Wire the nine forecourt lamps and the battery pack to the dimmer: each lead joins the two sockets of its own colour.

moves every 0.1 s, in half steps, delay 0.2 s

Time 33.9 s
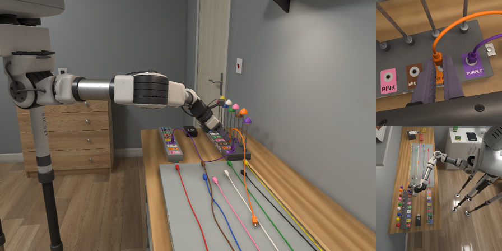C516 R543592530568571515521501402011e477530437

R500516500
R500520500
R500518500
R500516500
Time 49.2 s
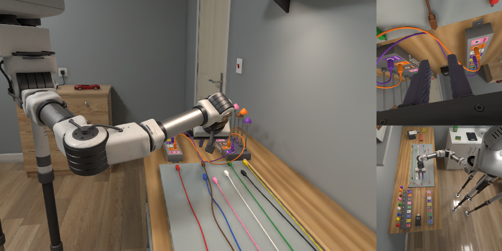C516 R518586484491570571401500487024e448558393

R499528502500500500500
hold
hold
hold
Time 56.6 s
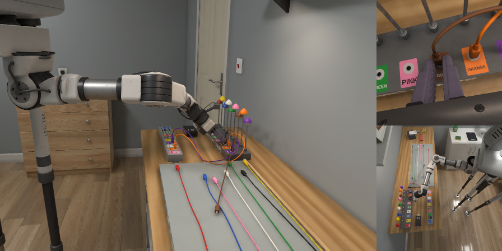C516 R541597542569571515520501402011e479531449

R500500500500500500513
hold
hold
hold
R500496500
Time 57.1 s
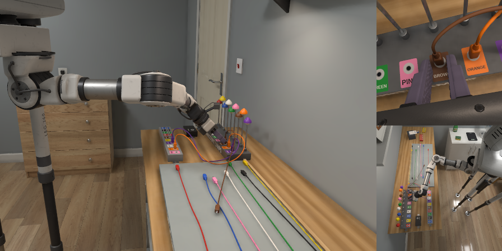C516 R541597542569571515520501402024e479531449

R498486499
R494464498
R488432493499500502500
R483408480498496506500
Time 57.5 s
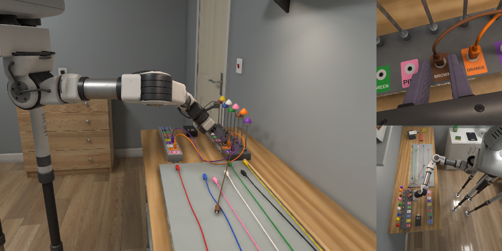C516 R540594542569571515520501402024e479529448

R480402453497488518500
R480416423491478528500
R481442391486470539500
R482468373483462547500
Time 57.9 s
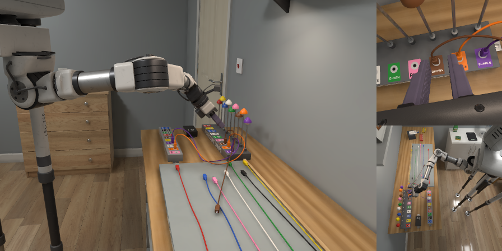C516 R536575532560578518529501404024e475517436

R485488365479460549500
R485498362476458547500
R485502362471458546500
R486502361468460543500
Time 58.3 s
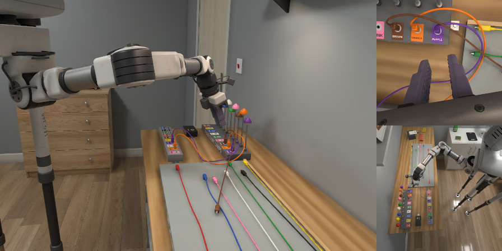C516 R532571505526595517554500416024e468513419

R486500361463460540500
R487500359460458538500
R486500361457458535500
R486502361456460532500
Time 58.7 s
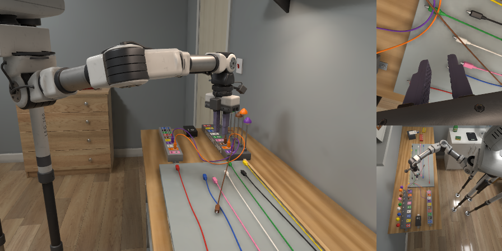C516 R529570476496600495577499436024e467512416

R487500359453460527500
R487504359451460523500
R486514363450460520500
R489532373453464517500
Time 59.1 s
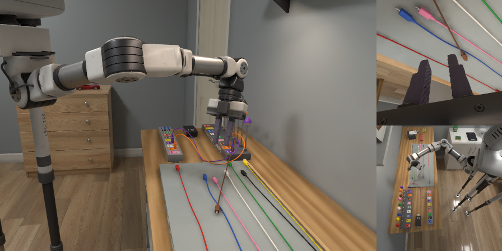C516 R527571447484590460592499461024e465508415

R491556394460470510500
R495574426471478506500
R497582460483486503500
R498576486
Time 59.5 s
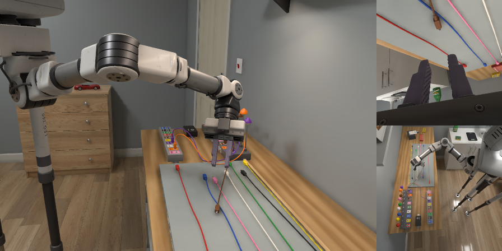C516 R525582425489574433598499482024e463509412

R500554497
R500530500500500500500
R500512500
hold
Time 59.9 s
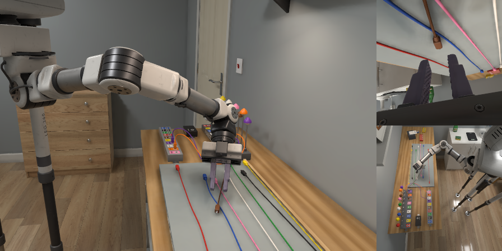C516 R524593423490572431599500485024e465515412

hold
R498506489500502500500
R497514478500504500500
R495526469500504500500
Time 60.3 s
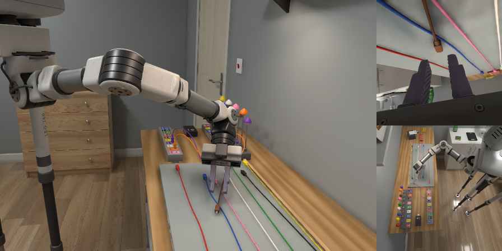C516 R524594422490572431599499485024e465516412

R495532469500504500500
R497528480
R499520492
R500510500
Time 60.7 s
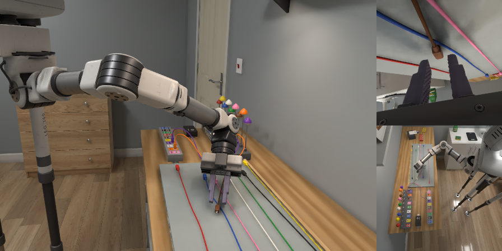C516 R523600417487572431598500482024e464519409

hold
hold
R500500500500500500476
hold
hold
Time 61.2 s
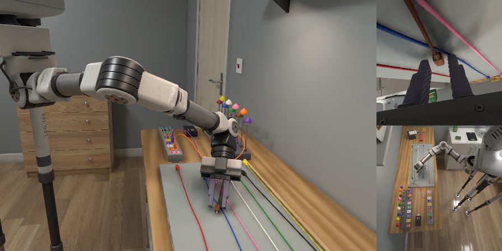C516 R523602417488572431598500482024e465520409

hold
hold
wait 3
R500486500
R500466500
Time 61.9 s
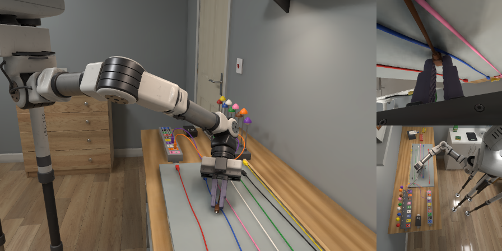C516 R523602417488572431598500482011e465520409

R500436503e488466493
R497414510503502500500e483456493
R489398534511510498500
R481398560520516497500
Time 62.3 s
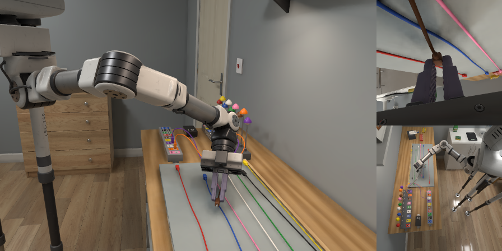C516 R523592417488572431598499482011e462513408

R472418591528522493500
R465446616534528491500
R461474628537532487500
R461492630539532484500
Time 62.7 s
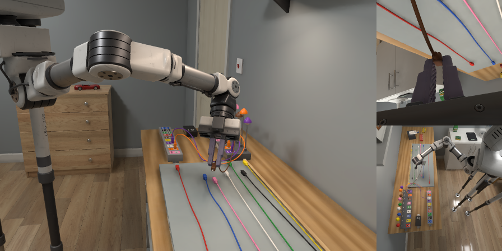C516 R519573432484582446595499470011e460505408

R462502633539532481500
R462504633537534480500
R460504635537534477500
R460502635536532474500
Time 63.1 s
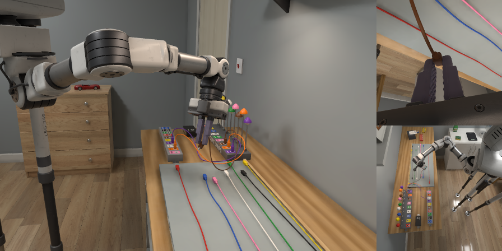C516 R510571460485595474586499449011e459506407

R460502635535532473500
R460504635533532472500
R460504635530532470500
R460502635529532467500
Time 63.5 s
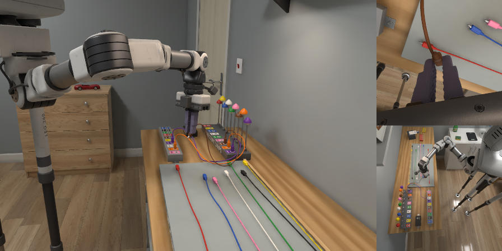C516 R502570487500600500571500430011e460506408

R459502636526532465500e535508553
R459502636524532463500e545516573
R462502636523532462500e546498603
R462500633520530463500e547502629
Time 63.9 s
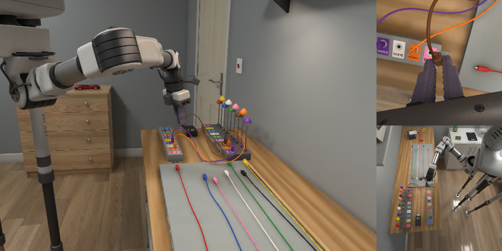C516 R493571515526595515553499415011e467506420

R460506632518530461500e545520655
R461520628516530462500e533522671
R469542606512526467500
R476560579508520476500
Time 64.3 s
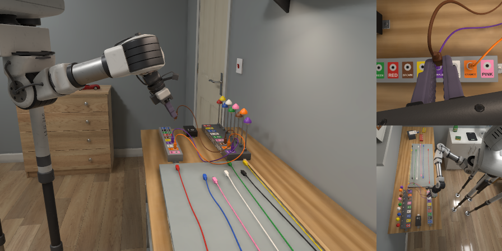C516 R485572543554582519532500405011e476509451

R485576544505512486500
R493578517502504494500
R498562503
R500538500500500500500
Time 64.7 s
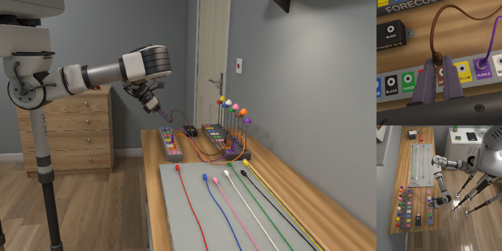C516 R481585558568572515520501402011e477517471

R500518500
hold
hold
hold
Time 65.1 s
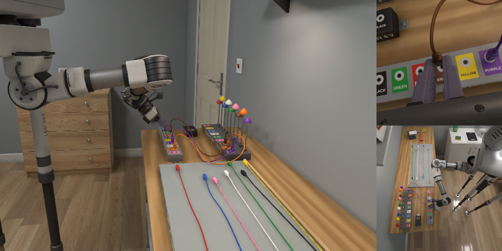C516 R480593558568572515520501402011e477520472

R501506498
R501516498500500497500
R500520500
R500518500
R500516500
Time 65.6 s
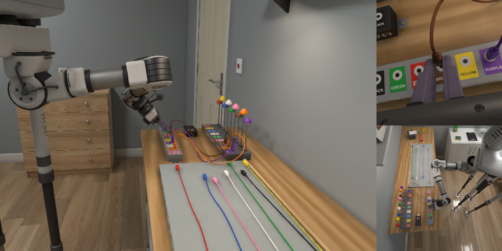C516 R481595558569571515520501402011e477522473

R498516499
R500520500500500503500
R500522500
R498526499498500506500
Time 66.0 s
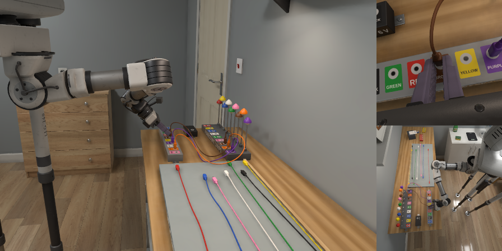C516 R480597558570570515520501402011e477524474

R498528499
hold
R500518500
R500510500499498504500e501496496
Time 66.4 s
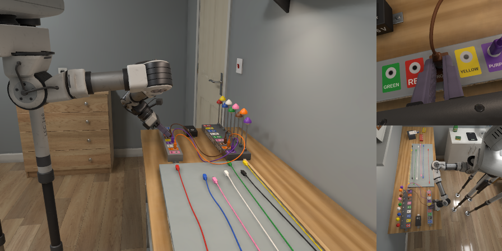C516 R480598558570570515520501402011e477525474

R500502500e498490499
R500502500499500502500
hold
hold
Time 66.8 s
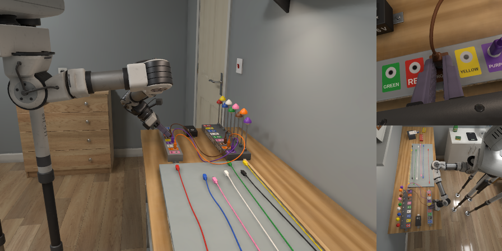C516 R480598558569571515520501402011e477523474

R500500500502500501513
hold
hold
hold
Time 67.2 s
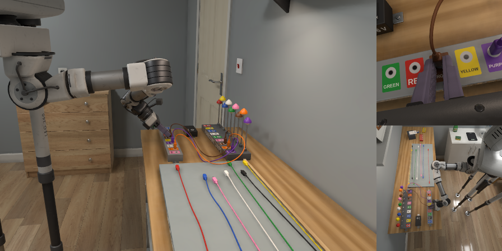C516 R480598558569571515520501402011e477523474

hold
hold
R500498500
R498488499
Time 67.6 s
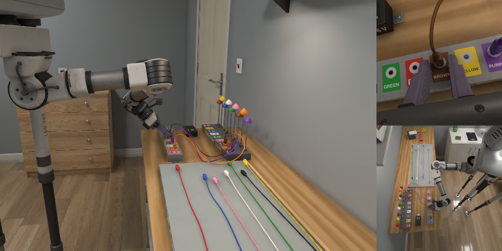C516 R480598558569571515520501402024e477523474

R497470498
R491440496499500502500
R488414489499504504500
R498404466498514513500
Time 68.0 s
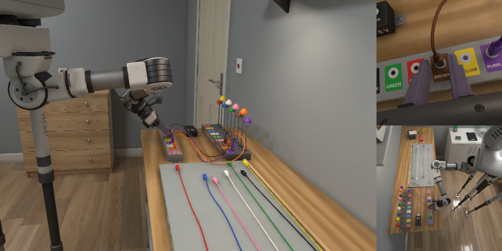C516 R480594558569571515520501402024e477520472

R514408441495524524500
R531430411496536536500
R545456392500544547500
R556482380505550551500
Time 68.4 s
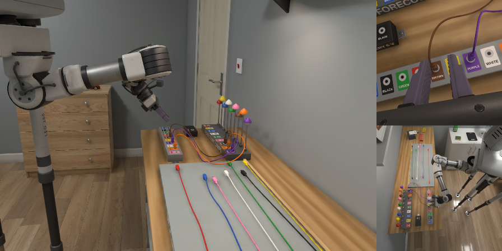C516 R480575549561579506508501400024e477511459

R560496375508552553500
R560502375512552551500
R559502377518552550500
R559502377522552548500
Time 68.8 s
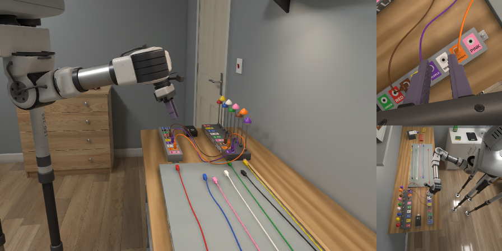C516 R492571524527596494472502404024e475517433

R560502378527550545500
R560502378531550543500
R559502377535552541500
R557502378538552536500
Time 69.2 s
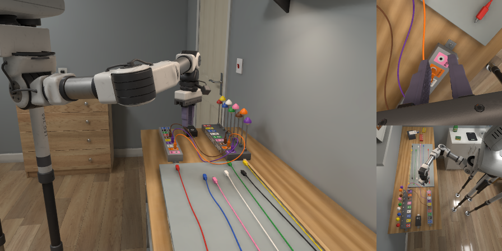C516 R505571498492599508438502422024e467528411

R559504379540550530500e448564432
R558512381543550526500e447572444
R556522387543548522500
R546544407538540516500
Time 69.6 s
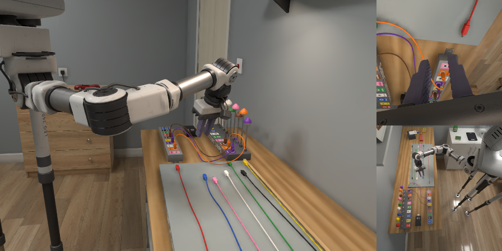C516 R517571471478588542413502450024e456542396

R534568431527530510500
R520580460516516505500
R506578485506506502500
R500560497
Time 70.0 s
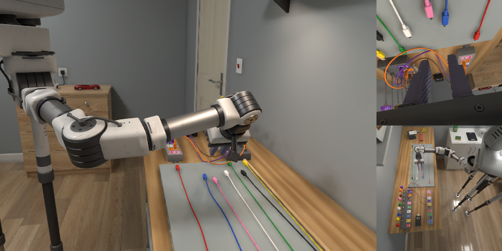C516 R526581453484571568403501476024e449555392

R500536500
R500518500
hold
hold
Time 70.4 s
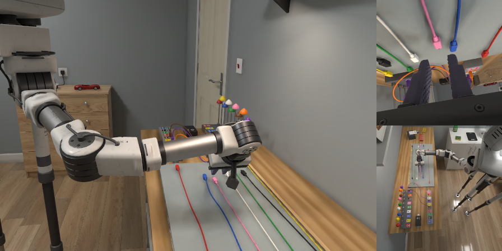C516 R527592452484570569403501477024e448559393

hold
R497506510
R496514522501502498500
R493524530
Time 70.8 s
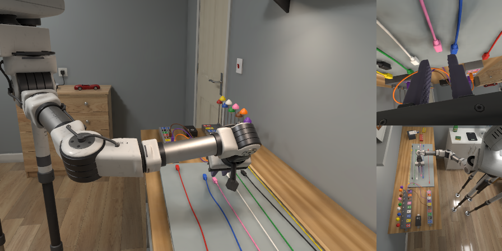C516 R527593453484571569403501477024e448559393

R493530527
R494528518
R498520509
R499510502
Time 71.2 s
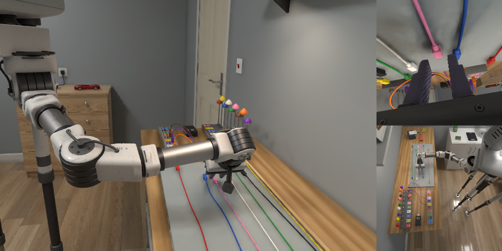C516 R525599458485570570403501478024e447563394

hold
hold
R500500500500500500476
hold
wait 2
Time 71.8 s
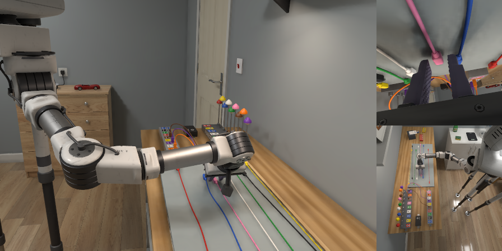C516 R525600458485570570403501478024e446563394

hold
hold
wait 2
R500486500
R500468500
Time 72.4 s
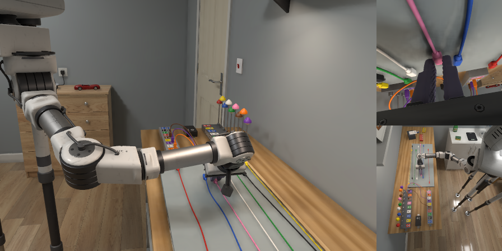C516 R525600458485570570403501478011e446563394

R502440501498498499500
R502416507496496499500
R505400526488488496500
R507400548479478495500
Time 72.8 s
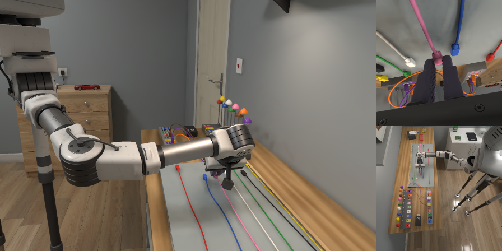C516 R525591458485571569403502477011e448557393

R510422577467466488500e571416559
R515448598459456482500
R517474609455450474500
R517490609455448470500
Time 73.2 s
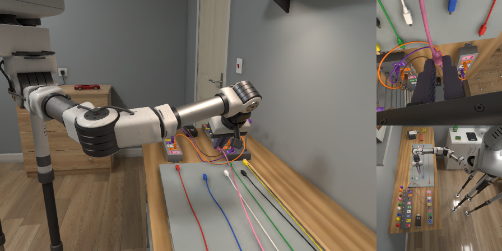C516 R527573471478583551409502458011e462539404

R515498611459448465500
R517500612463450463500
R517500612466450458500
R515500611472450454500
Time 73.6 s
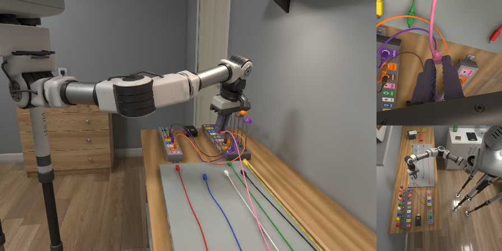C516 R530571494487598514432502427011e474526427

R515500611476448452500
R515498611480448450500
R516498613485448449500
R516502613491448448500
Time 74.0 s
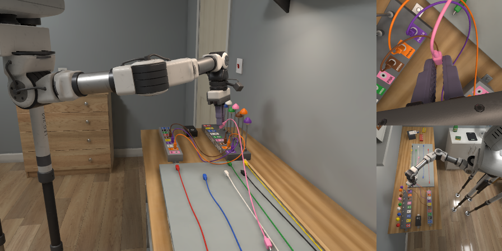C516 R534571518519598494464501407011e477519445

R517508609496450448500
R516520603501452448500
R512542586504460458500
R507564565504470471500
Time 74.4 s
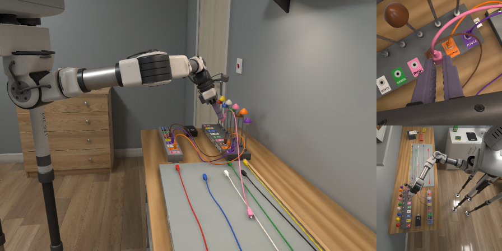C516 R537572542556583502501501400011e478517455

R506578536503482482500
R502578514503492492500
R502560501
R501538498
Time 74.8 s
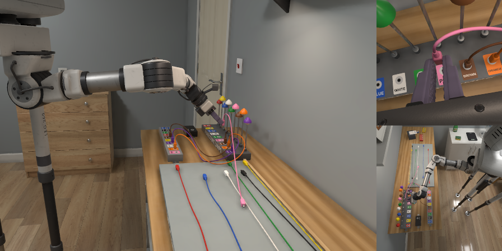C516 R538585554569571515520501402011e479526458

R500518497
hold
hold
R500500500
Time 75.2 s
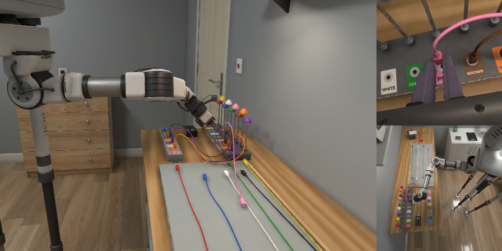C516 R538592554569571516520502402011e479529458

hold
R500508500498500499500
R500516500
R499520502
R499520502
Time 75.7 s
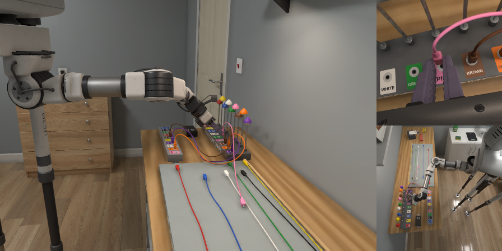C516 R538593553569570515520501402011e479530459

R498518499
R498518499
R498520499
R498524499499500504500
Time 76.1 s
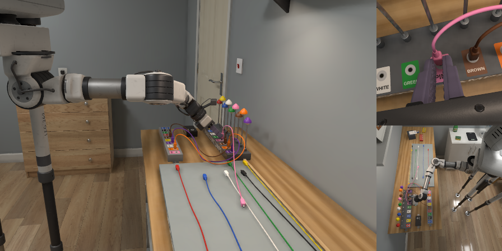C516 R538596553570570515520501402011e480532459

R498528499
R498532499498500509500
R498536499
R498534499
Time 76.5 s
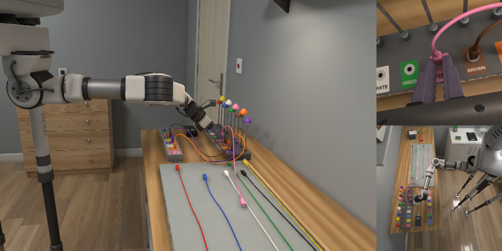C516 R538597553571569516520501402011e480533459

hold
R498528499
R500516500498500506500
R500504500498500503500
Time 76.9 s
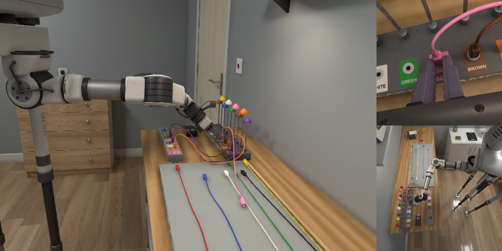C516 R538598553570569516520502402011e479534459

R500502500499500502500
hold
hold
R502502501500500500513
